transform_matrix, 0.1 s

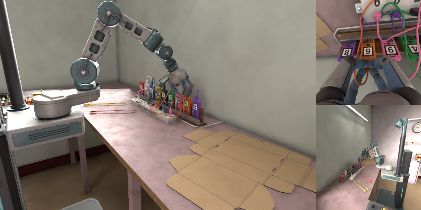R 689 -111 145, 52 -6 -85, 68 64 37, 3, tips 0 -8 154, 7 0 154, 0 14 156, -18 0 158. Base. Camera -42 -921 416, 54 79 -30, 83 -56 1
matrix: -0.518 0.678 0.522 0.689 0.769 0.637 -0.065 -0.111 -0.376 0.367 -0.851 0.145; gripper: 0.003; thumb: 0.000 -0.008 0.154; index: 0.007 0.000 0.154; middle: 0.000 0.014 0.156; ring: -0.018 0.000 0.158
base: 0.000 0.000 0.000

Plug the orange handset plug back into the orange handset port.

matrix: -0.526 0.688 0.499 0.689 0.771 0.633 -0.061 -0.111 -0.358 0.353 -0.864 0.134; gripper: 0.000; thumb: 0.000 0.020 0.132; index: -0.033 0.000 0.115; middle: 0.000 -0.032 0.113; ring: 0.033 0.000 0.112
